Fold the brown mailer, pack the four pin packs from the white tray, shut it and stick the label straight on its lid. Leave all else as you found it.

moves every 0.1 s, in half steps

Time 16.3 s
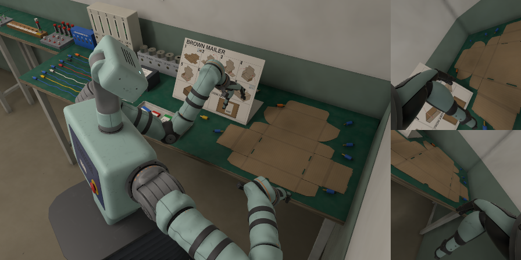C544 R553736396500600500583500556081t513490603i518589604m503590605e521677311 L530709501500600500417500444081t513510603i518411604m503410605e464719471

R497496500 L497496500
Re494528500
Re483566496
Re475592498
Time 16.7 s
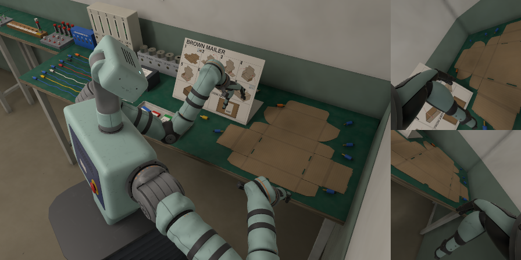C544 R553736396499600500583500556081t513490603i518589604m503590605e520684310 L530709501500600500417500444081t513510603i518411604m503410605e464719471

Re470606508
Re466612519
Re462612533
Re460610545
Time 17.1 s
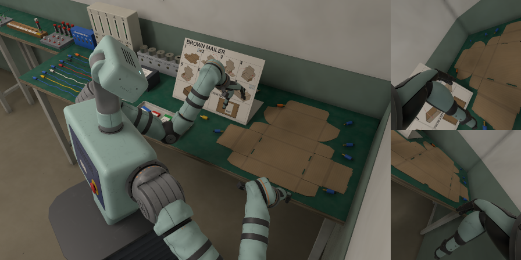C544 R553736396499600500583500556081t513490603i518589604m503590605e512707313 L530709501500600500417500444081t513510603i518411604m503410605e464719471

R497498503e459604557 L496498501
Re458598568
Re459592581
Re458584592
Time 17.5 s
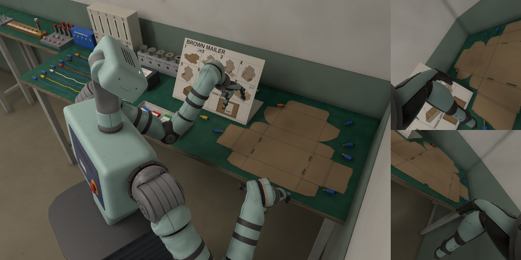C544 R553736396499600501583500556081t513490603i518589604m503590605e502729328 L529709501500600500417500444081t513510603i518411604m503410605e464719471

Re459570599
Re474544573
hold
hold
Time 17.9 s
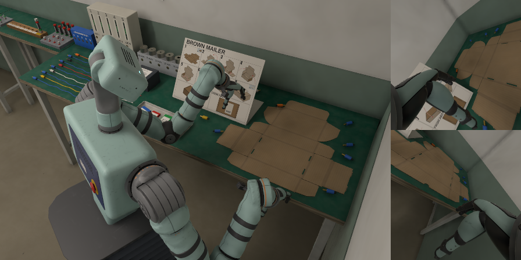C544 R553736396499600500583500556081t513490603i518589604m503590605e496739342 L529709501500600500417500444081t513510603i518411604m503410605e464719471

hold
Le496502514
Le494504532
Le490504540
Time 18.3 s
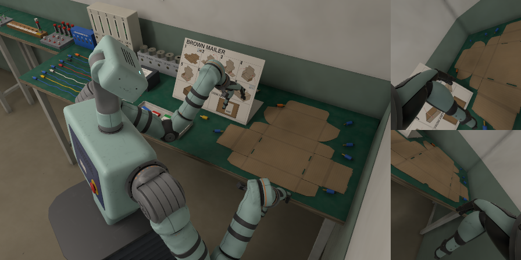C544 R553736396500600500583500556081t513490603i518589604m503590605e496739342 L529709501500600500417500444081t513510603i518411604m503410605e463719474

hold
hold
Le499500511
hold
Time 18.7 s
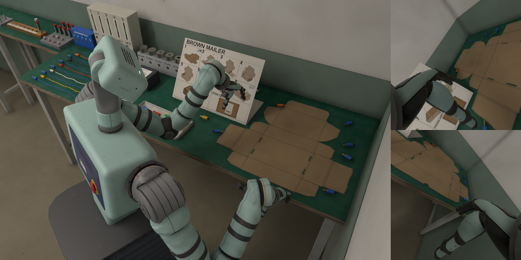C544 R553736396500600500583500556081t513490603i518589604m503590605e496739342 L529709501500600500417500444081t513510603i518411604m503410605e462720478

hold
hold
B502496503
B506484512
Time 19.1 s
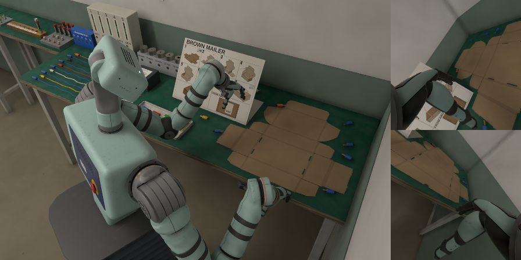C544 R554735397500600500582500557081t513490603i518589604m503590605e497739342 L529709501500600500418500443081t513510603i518411604m503410605e463720478

B510470523
B515459532
B519452538
B519450540
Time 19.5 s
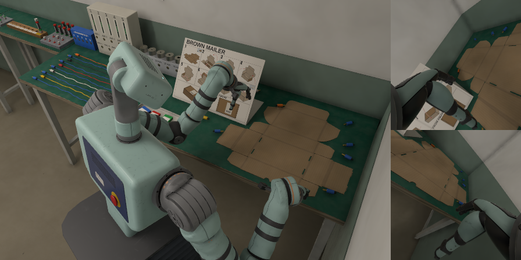C544 R572736398500600500576500565081t513490603i518589604m503590605e518739338 L537709499500600500424500435081t513510603i518411604m503410605e471719471

B518452537
B515460531
B511471523
B505485512
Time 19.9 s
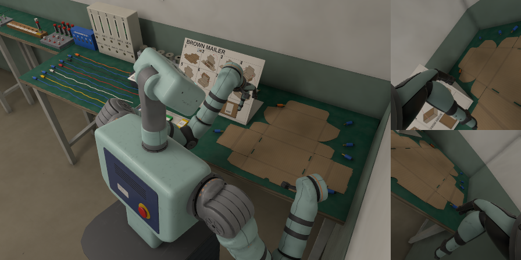C544 R587736401499600500570500571081t513490603i518589604m503590605e540739337 L543709499499600500430500429081t513510603i518411604m503410605e480720464

hold
hold
hold
hold
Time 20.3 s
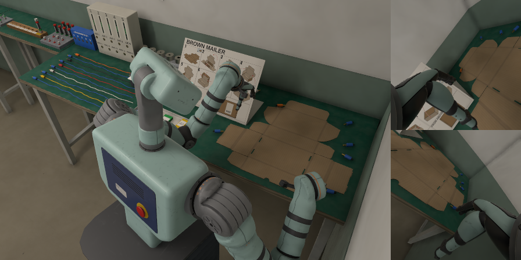C544 R585736401500600500570500571081t513490603i518589604m503590605e541739337 L541709500500600500430500429081t513510603i518411604m503410605e480720464

hold
hold
hold
hold
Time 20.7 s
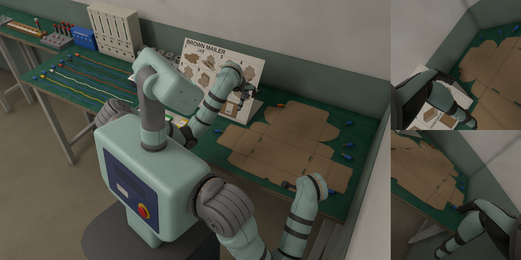C544 R586736401500600500570500571081t513490603i518589604m503590605e541739337 L542709499500600500430500429081t513510603i518411604m503410605e480720464

hold
R507498508500496497500t500501500i500499500m500499500 L509508511505496496500t500499500i500501500m500501500e482504531
R515500514500494494500t500506501i500494501m500493500 L521520521510494494500t500494501i500506501m500507500e466504556
R516502518499492493500t500511501i500489501m500488500 L524528527510492494500t500488501i500511501m500512500e460502561
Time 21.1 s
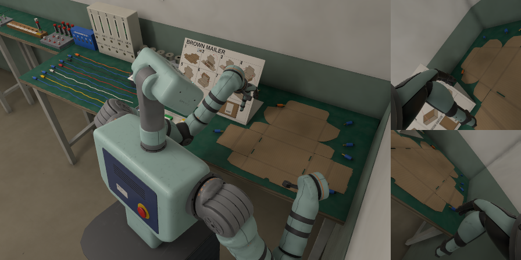C544 R589736403502600500568499573079t513493604i518585605m503585605e541739338 L546712502502600505432505427079t513506604i518415605m503415605e477720470

R516500518499492493500t500515501i500486501m500488500 L521528527509492492500t500485501i500514501m500512500e463496558
R516498515500492494500t500513500i500488500m500488500 L520526525509492489500t500488500i500512500m500512500e467492553
R516498515500492494500t500511500i500489500m500488500 L523524523511492491500t500489500i500511500m500512500e473488548
R516500515499492493500t500512500i500489500m500488500 L523526523509494492500t500488500i500511500m500512500e477482544
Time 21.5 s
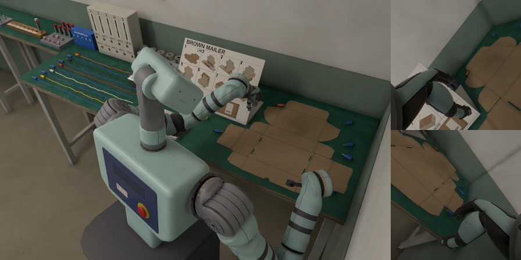C544 R593737407507600500563496578047t513509605i518569606m504570605e544738340 L551719508507599513437515423047t513491605i518431606m504431605e471718481

R516500518499492493500t500511500i500489500m500488500 L522526526509494492500t500488500i500512500m500512500e480482538
R516500518499492493500t500509499i500495499m500498499 L521526527511492491500t500489500i500511500m500512500e488486526
R514502517500492494500t500499500i500497500m500499500 L521528527511492491500t500495500i500506500m500505500
R514500517502494493500t500502500i500498500m500497500 L521526524511492491500t500497500i500504500m500504500
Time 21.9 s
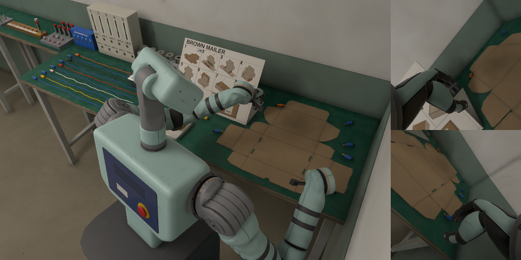C544 R597738411511599500558494581033t513517604i518561605m504563605e546738342 L557725514512597521443524421025t513480605i518443606m504442605e468715486

R517500517501494492500t501512497i500491498m500494499 L521526524511492491500t500498499i500503499
R516500515499492493500t500501500i500499500m500499500 L521528524511494491500t501489497i500509497m500505498
R514500517500492494500t500505499i500497499m500498499 L518530524511492491500t500498500i500502500m500501500
R516502518500492494500t499495501i500504501m500500501 L515530524511492491500t500492498i500504499m500502499
